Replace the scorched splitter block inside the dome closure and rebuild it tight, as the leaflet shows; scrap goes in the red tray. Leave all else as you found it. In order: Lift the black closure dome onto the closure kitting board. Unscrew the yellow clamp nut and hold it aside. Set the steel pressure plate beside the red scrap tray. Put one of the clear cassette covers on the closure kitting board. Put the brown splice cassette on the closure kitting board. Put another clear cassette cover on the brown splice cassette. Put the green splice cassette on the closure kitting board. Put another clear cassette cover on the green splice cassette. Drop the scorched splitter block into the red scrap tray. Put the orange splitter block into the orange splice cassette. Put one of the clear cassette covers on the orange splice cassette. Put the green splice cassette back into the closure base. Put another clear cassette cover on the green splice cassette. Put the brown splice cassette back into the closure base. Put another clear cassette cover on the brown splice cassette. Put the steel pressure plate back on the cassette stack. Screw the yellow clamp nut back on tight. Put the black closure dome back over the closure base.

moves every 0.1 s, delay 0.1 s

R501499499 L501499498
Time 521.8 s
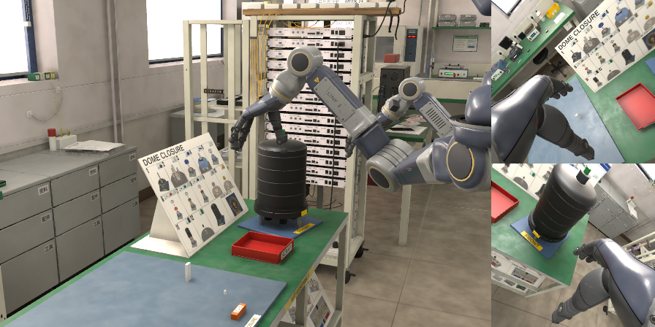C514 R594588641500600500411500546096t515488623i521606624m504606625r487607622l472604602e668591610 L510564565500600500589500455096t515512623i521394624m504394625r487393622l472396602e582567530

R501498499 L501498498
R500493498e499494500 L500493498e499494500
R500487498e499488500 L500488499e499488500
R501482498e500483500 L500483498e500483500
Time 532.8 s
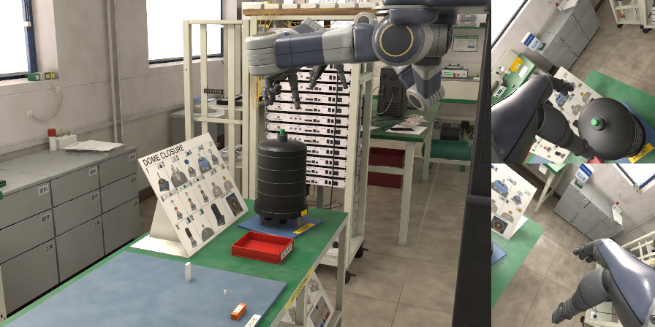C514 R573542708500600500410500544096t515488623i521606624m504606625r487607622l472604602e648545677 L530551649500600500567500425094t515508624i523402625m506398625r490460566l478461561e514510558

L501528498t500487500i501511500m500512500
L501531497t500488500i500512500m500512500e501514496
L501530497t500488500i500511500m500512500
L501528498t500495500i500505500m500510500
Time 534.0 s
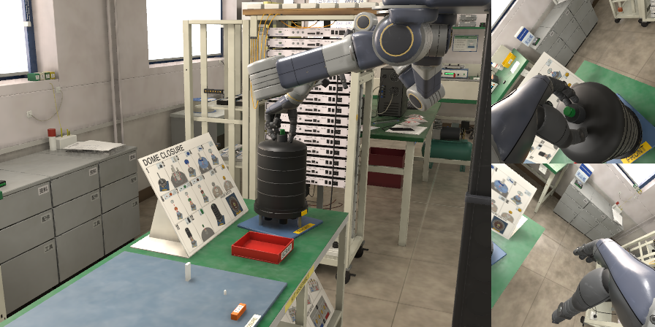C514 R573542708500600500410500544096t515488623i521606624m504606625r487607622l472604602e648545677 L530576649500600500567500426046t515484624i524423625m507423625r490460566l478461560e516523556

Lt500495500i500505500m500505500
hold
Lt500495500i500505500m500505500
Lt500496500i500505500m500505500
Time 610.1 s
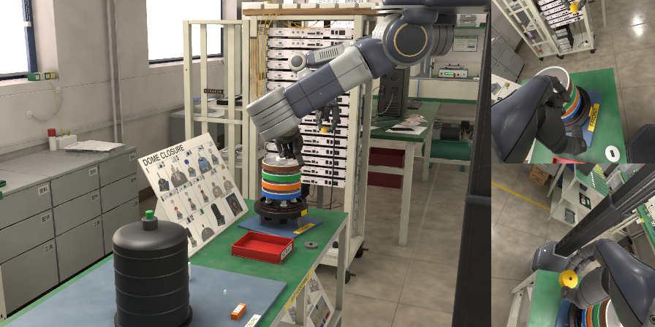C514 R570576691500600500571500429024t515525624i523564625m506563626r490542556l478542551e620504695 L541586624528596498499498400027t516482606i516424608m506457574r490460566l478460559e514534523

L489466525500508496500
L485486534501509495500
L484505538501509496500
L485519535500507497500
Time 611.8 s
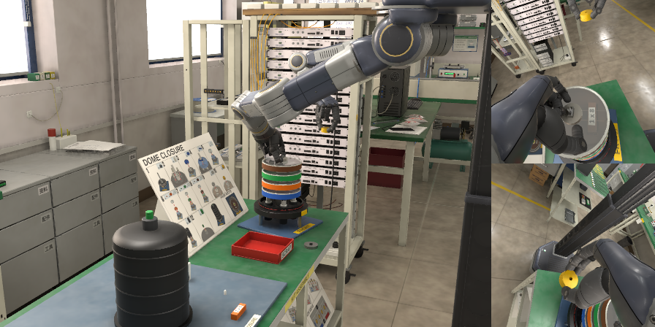C514 R570576691500600500571500429024t514525624i523564625m506564626r490542556l478542551e620504695 L531595649537593491477500403023t517480606i517427607m506457574r490460566l478460559e521536554

Li500505500
Lt499502500i500501500
Lt499500499i500502499m500500499r500500499
Lt500496499i501504498m500500497r500500497l501500498
Lt500494499i501506498
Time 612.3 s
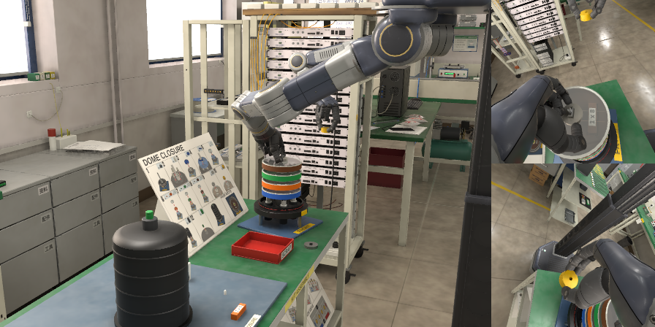C514 R570576691500600500571500429024t514525624i523564625m506564626r490542556l478542551e620504695 L531595649537593491477500403020t517478606i517431607m506457573r490460565l479460559e521536554

L501496498m500500497r500500497l501500497
L501490498t501495499i501507499m500500497r500500497
L501482498t501497499i501505499m500500497r500500497l500500498
L501475498t500499499i500503499m500500497r500500497l500500498
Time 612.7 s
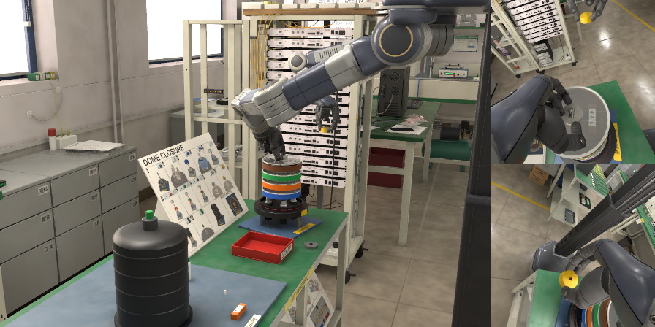C514 R570576691500600500571500429024t514525624i523564625m506564626r490542556l478542551e620504695 L531591649537593491477500403019t517477606i517431608m506457569r490460561l479460555e520535553

L499473490501499500500m500500497r500499498l500499498e490490489
Rt502517495 L496478475500497500500t500498499i501504498m500499498l500499498e487494471
L493487461500494500500t500497499i501505498m500499498r500499499e489502458
L492496452500494500500t500496499i501506498m500499498r499499498l500499498e494508450
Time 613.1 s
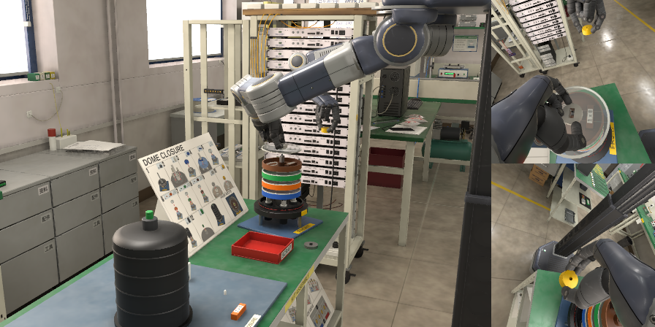C514 R571576692500600500571500429024t514525624i523564625m506564626r490542556l478542551e620504695 L529582640537593493482500402019t517477606i517431607m506456565r490459559l479459553e515533541

L492505450500494499500m500499498e500511450
L492512451500494499500t500495498i501507498r500499498e506513452
L492518453500495500500t500494498m500500499r500499499e511514455
L493523455499495500500r500499499e515515459
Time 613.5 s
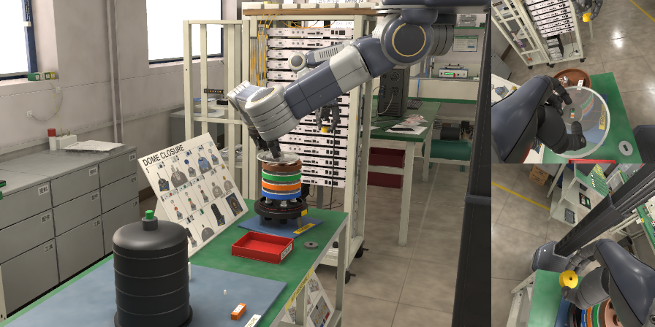C514 R570576691500600500571500429024t514525624i523564625m506564626r490542556l478542551e620504695 L525587618537593497491501400019t517477606i517431608m506455563r490458556l478459551e517539518

L493525456499495499500r500499499e518516462
L492526457500495500500e521515465
L493527457500495500500e523513467
L493527457500495500500e525512470
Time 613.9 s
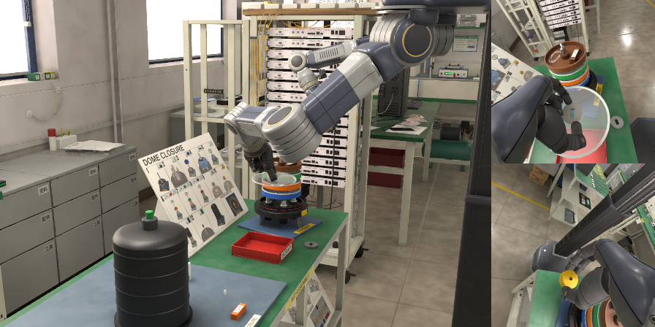C514 R570576691500600500571500429024t514525624i523564625m506564626r490542556l478542551e620504695 L521599600538593501500501400019t517477607i517431608m506455563r490457556l478459551e527546501

L493527457499494500500e526511473
L493527457499494500500e526509476
L493527457500495500500e526508479
L493527457500495500500e525507482
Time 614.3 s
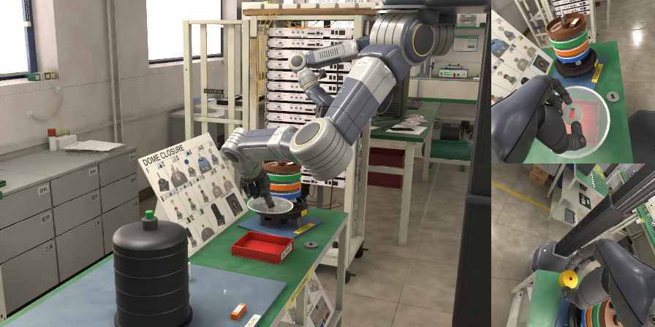C514 R570576691500600500571500429024t514525624i523564625m506564626r490542556l478542551e620504695 L518612581538593504509501400019t517477607i517431608m506455563r490457556l478459551e539551489

L492527457499494500500e523506485
L493527458499494500500e522506488
L493527458500495500500e520506491
L493527458500495500500e517505494
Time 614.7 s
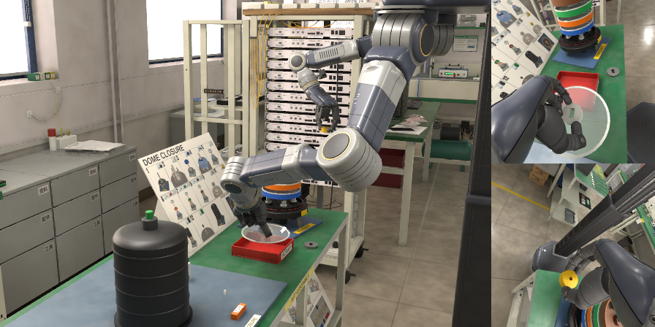C514 R570576691500600500571500429024t514525624i523564625m506564626r490542556l478542551e619504695 L514624562537593507518501402019t517477607i517431608m506455563r490457556l478459551e550554483

L492527457500494500500e515504496
L493526458500494500500
L494525465499495500500
L496525476499496500500
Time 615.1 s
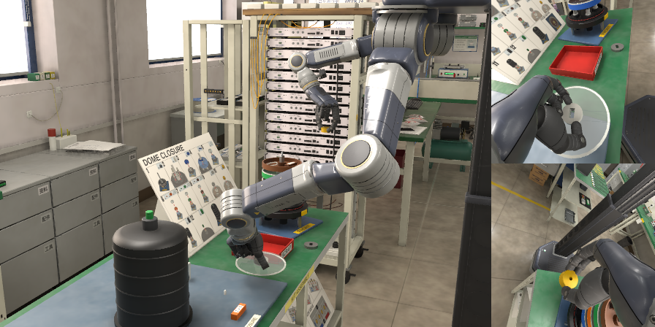C514 R570576691500600500571500429024t514525624i523564625m506564626r490542556l478542551e619504695 L510636545537592510526500404019t517477607i517431608m506455563r490457556l478459551e556556482

L499519487
L500508495500499500500
hold
hold
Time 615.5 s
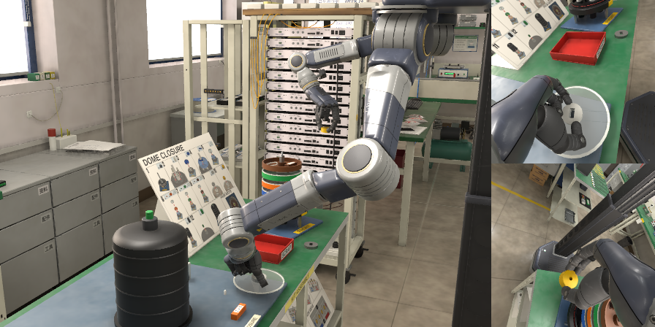C514 R570576691500600500571500429024t514525624i523564625m506564626r490542556l478542551e619504695 L510641542537592511529500404019t517477607i517431608m506455563r490457556l478459551e557557484

hold
hold
L500504500499499499500
L500509500498499497500
L500509501
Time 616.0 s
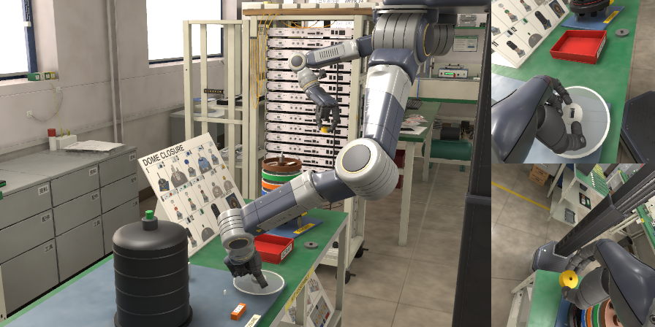C514 R570576691500600500571500429024t514525624i523564625m506564626r490542556l478542551e619504695 L510643542539592510529498404019t517477607i517431608m506455563r490457556l478459551e555558485

L500507500
hold
hold
L501500499
